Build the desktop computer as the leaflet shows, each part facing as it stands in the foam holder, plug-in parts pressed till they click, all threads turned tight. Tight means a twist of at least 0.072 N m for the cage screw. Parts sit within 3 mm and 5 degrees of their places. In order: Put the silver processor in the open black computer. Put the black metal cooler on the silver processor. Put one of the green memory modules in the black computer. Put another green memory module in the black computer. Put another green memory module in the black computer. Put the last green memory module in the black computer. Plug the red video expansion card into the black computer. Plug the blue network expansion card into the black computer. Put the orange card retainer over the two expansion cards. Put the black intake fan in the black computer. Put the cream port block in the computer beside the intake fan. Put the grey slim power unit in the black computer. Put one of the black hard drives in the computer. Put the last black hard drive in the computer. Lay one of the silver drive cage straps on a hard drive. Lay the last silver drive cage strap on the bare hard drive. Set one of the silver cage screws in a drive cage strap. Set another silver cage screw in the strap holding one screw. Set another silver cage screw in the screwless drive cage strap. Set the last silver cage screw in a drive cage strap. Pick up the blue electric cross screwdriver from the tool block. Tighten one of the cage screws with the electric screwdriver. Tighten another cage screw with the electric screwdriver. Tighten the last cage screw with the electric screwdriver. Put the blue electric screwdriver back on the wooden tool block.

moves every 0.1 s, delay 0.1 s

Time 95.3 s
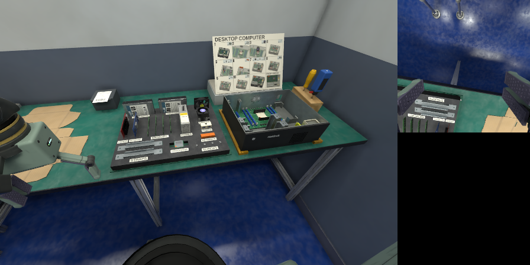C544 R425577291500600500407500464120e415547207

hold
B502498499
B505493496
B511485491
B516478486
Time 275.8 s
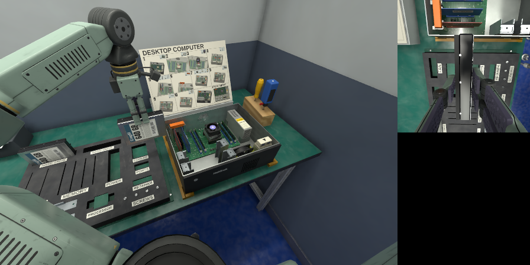C544 R452579353499600500537501407026e412542275

R555493491
R556494490
R557495490e516495525
R555497490e516502530
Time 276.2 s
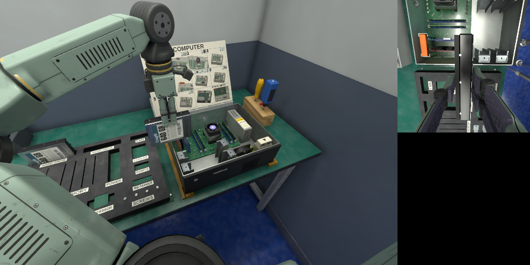C544 R476576349500600500537500407026e418536282

R550502491e517500527
R544506493e516503526
R528508495e509510521
R514508498e503512515
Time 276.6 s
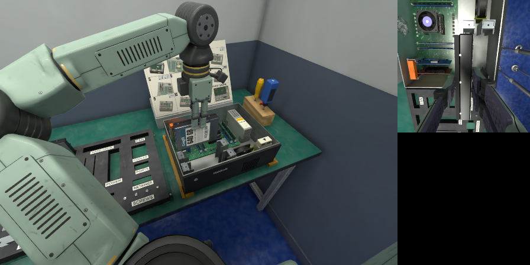C544 R497577345499600500537500407026e425536294

R505505499
R502502499
hold
hold
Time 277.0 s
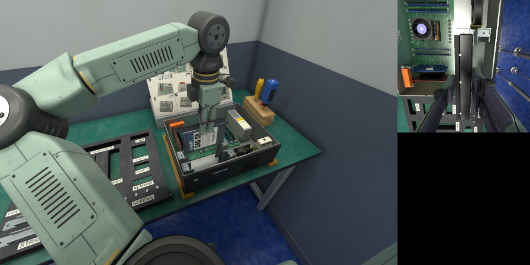C544 R501580344500600500536500407026e426540298

hold
R500501501
R500503501
R500507500
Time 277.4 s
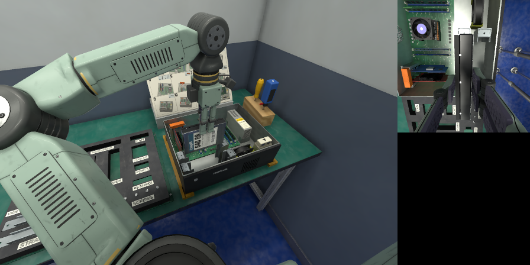C544 R501581344500600500537500407026e426540298

R500509500
R500508500
R500505500
hold
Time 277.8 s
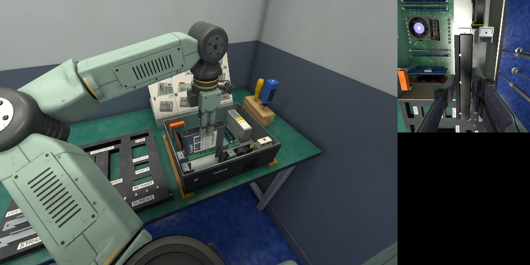C544 R501585344500600500536500407026e425542298

R500500500
hold
hold
R500502500
R500506500
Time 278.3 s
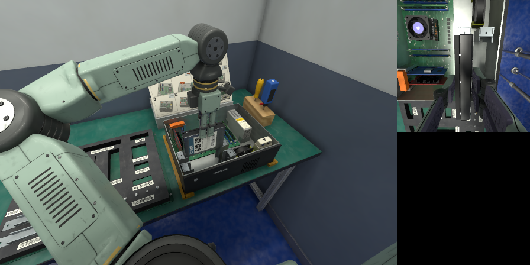C544 R501585344500600500536500407026e425542298

R499513500
R500519500
R500523500
R500525500
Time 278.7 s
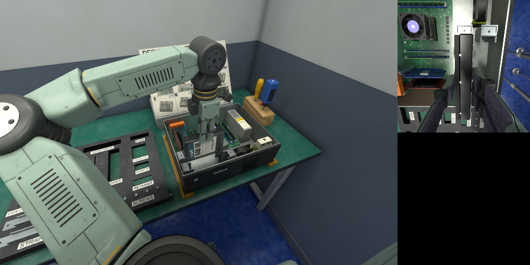C544 R501592344500600500536500407026e424544299

R500526500
R500526500
R500523500
R500517500
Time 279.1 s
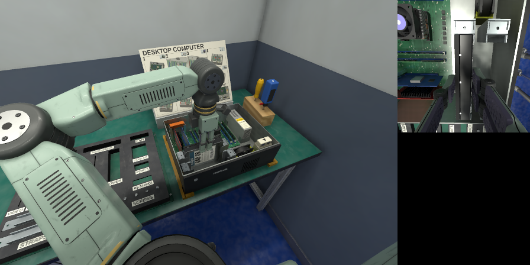C544 R501604344500600500536500407026e423549300

R500511500
R500507500
R500503500
hold
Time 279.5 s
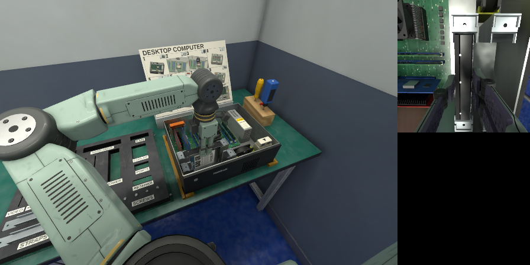C544 R501609344500600500536500407026e422552300

hold
R500500500500500500510
R500500500500500500504
hold
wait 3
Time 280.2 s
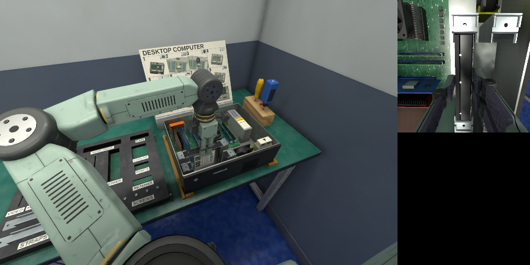C544 R501609344500600500536500407030e422552300

hold
hold
R500493500
R499486500
R494483500
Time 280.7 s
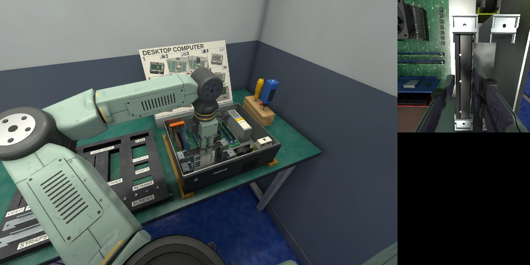C544 R501607344500600500536500407030e422552300

R486484500499500500510
R471487500
R457490501500500500500
R448493501
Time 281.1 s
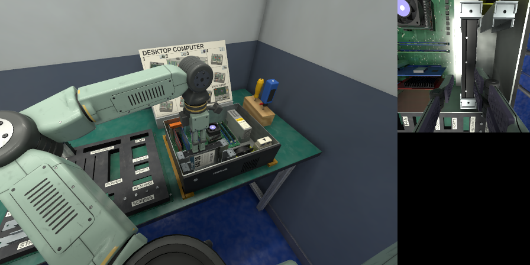C544 R492601344500600500536500407038e419550295

R444495501
R444496501
R443497502
R443498502e488502468
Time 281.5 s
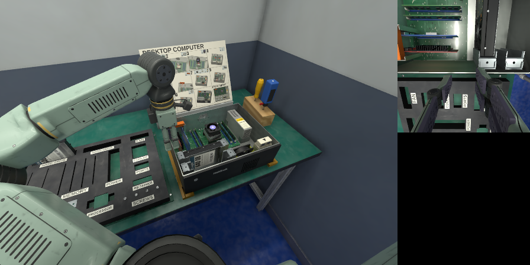C544 R469599345501600500536500407040e410554281

R442499501e492493467
R443498501e493497471
R444498501e494503478
R443500502
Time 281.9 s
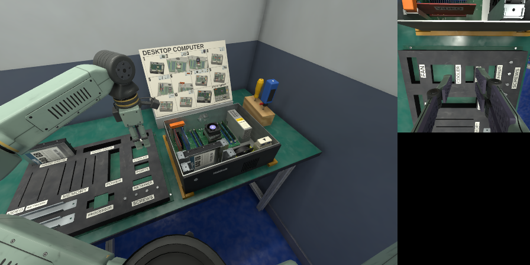C544 R444598346501600500536500407040e405554267

R443500502
R442500501e500492484
R444500501e501489487
R443499501e500496493
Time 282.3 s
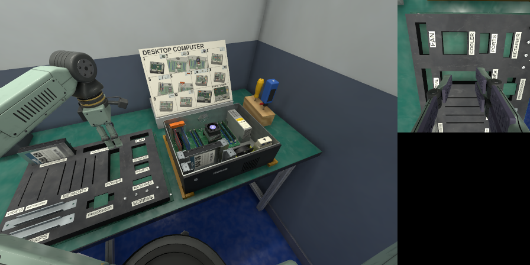C544 R420598346501600500536499407040e404554260

R443500502
R442501502
R443501502
R444502502
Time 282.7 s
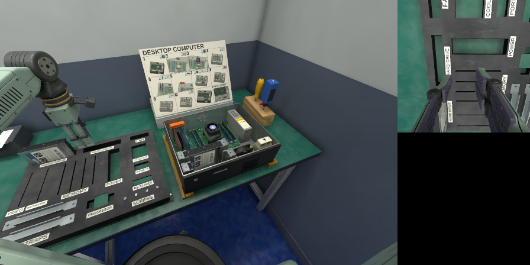C544 R395598347501600500536499407040e404555259

R443502502
R443502502
R445503503
R447504503
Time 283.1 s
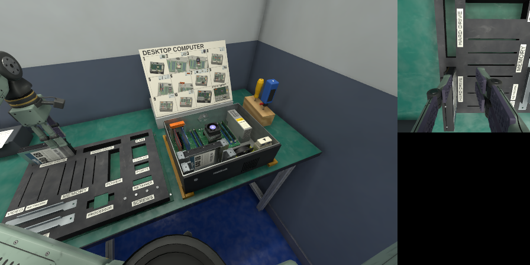C544 R371598347501600500536499407040e404556265

R453505503
R466506502
R480506502
R491504502
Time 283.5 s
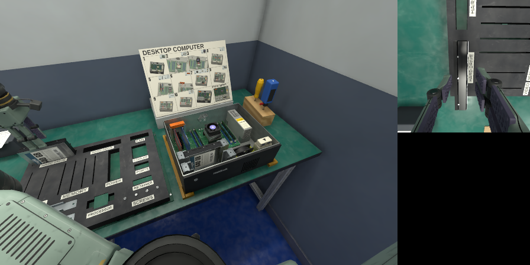C544 R353601347501600500536499407040e408558278

hold
hold
hold
R500500501
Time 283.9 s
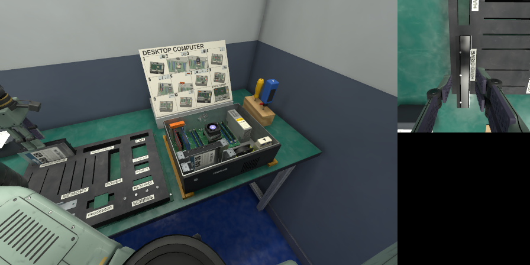C544 R352601348500600500536500407040e408559280

hold
R500502501
R500504501
R500509500
R500514500
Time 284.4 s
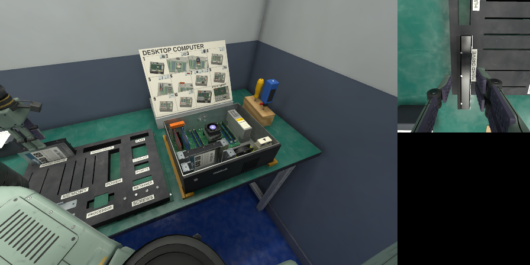C544 R352603348500600500536500407040e408559280

R500515500500501500500
R500511500
R500506500
hold
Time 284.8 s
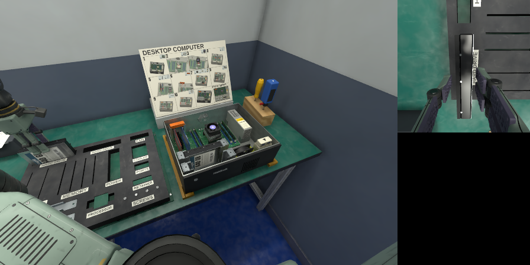C544 R352608348500600500536500407040e407562278

hold
R500500500500500500470
hold
hold
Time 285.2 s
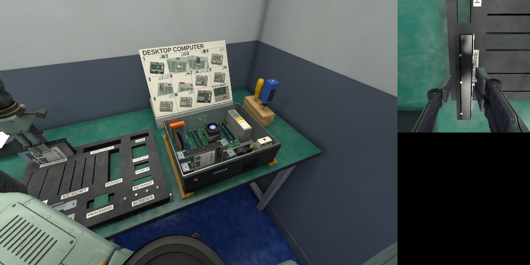C544 R352608348500600500536500407036e407562278

hold
hold
hold
hold
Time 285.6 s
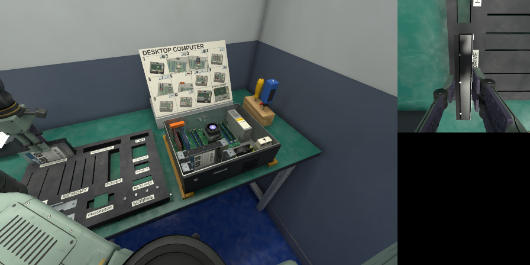C544 R352608348500600500536500407026e407562278

hold
R500494500
R500486500
R500473500
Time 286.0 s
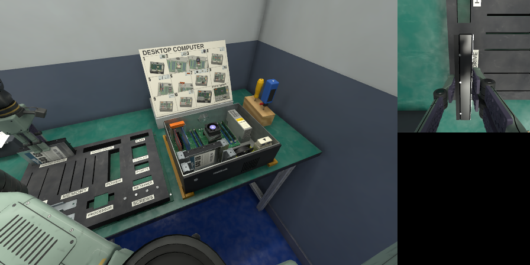C544 R352607348500600500536500407026e407562278

R502464500
R507465499
R515472499
R528478497
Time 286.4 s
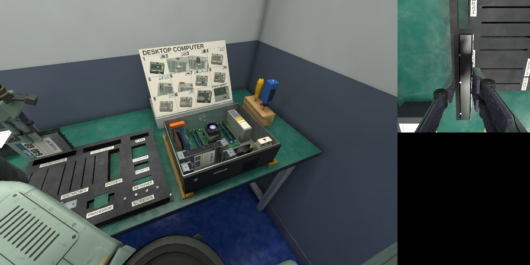C544 R354594348500600500536500407026e409556281

R543481496
R551485494
R554487494
R554489494
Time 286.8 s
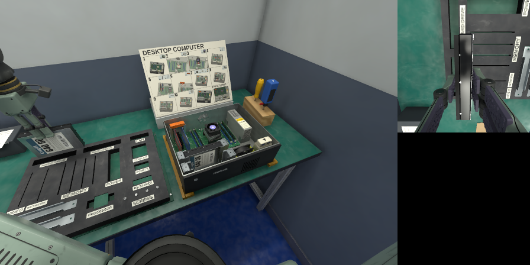C544 R372588346499600500536500407026e406551268

R555489494
R554491494
R556492495
R554492495
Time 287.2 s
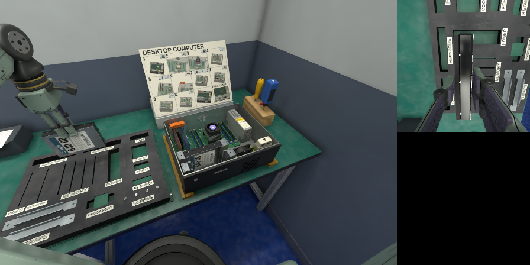C544 R395584344499600500536500407026e406548258

R554492495
R555493495
R555493495
R555493495
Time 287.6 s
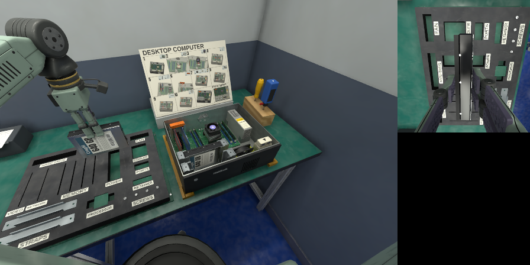C544 R418582341499600500536500407026e407545255

R556494495
R555494495
R556494495
R556494495
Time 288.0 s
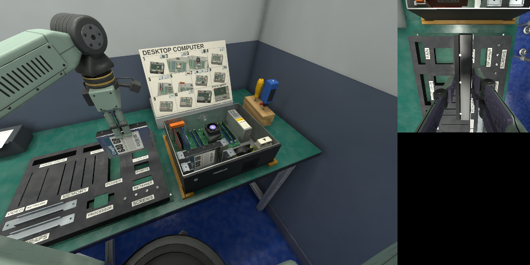C544 R442579339499600500536500407026e409540257

R555495495e507493519
R555495495e506499525
R555495495e507498528
R555496495e508502534
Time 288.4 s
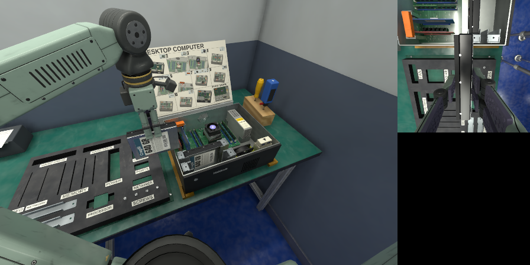C544 R465578336499600500536500407026e412537265

R557496495e512499536
R555498495e515499537
R554498495e518499539
R551501496e519505541
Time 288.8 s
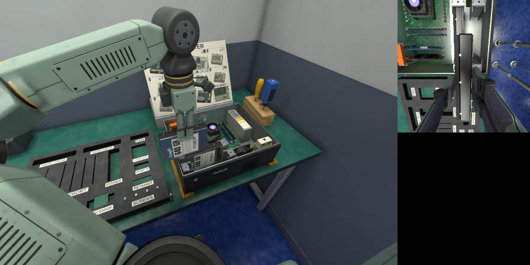C544 R489577334499600500536500407026e417536279

R545503496e519507538
R530505497e513505524
R515505498
R506503499
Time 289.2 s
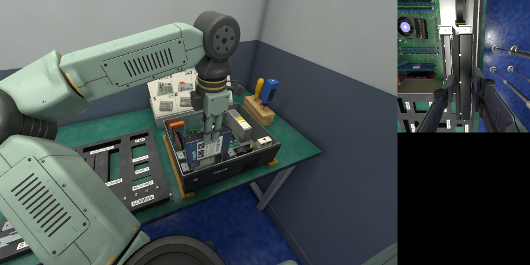C544 R504579332500600500536500407026e425537294

R503501500
hold
hold
R500498500
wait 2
R500501500
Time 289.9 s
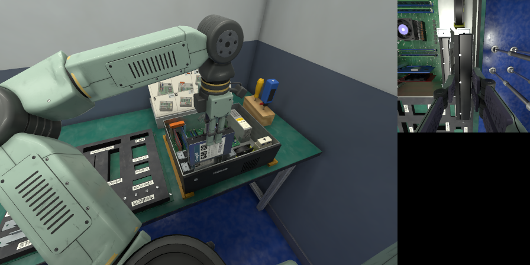C544 R506580332500600500536500407026e426538295

R500503499500499500500
R500507499
R500509499
R500508500
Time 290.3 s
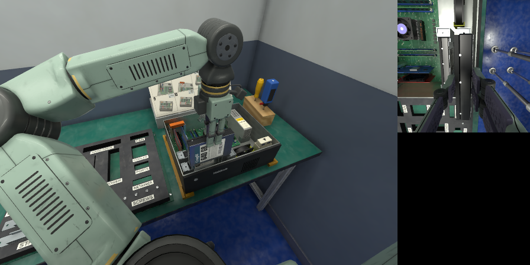C544 R506582332500600500536500407026e425538295

R500505500
hold
hold
hold
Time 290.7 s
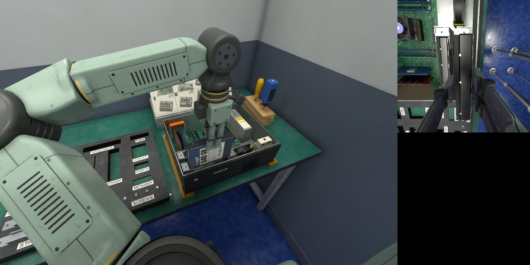C544 R506585332500600500536500407026e425539295

R500502500
R500506500
R500513500
R500519500
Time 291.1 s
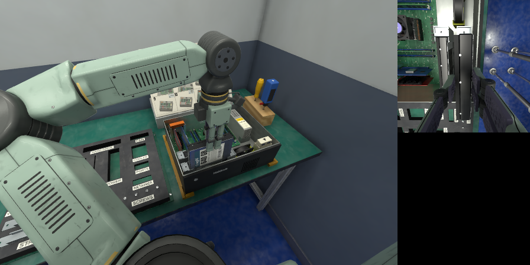C544 R506587332500600500536500407026e424540296

R500524499
R500525499
R500526500
R500526500500500500500
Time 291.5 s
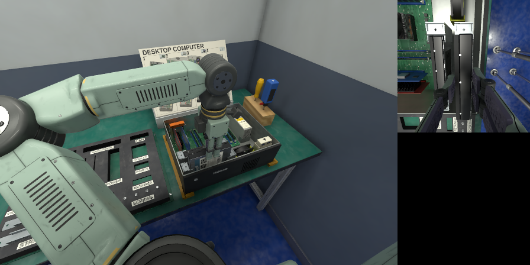C544 R506598332500600500536500407026e423544297

R500522500
R500517499
R500511500
R500507500
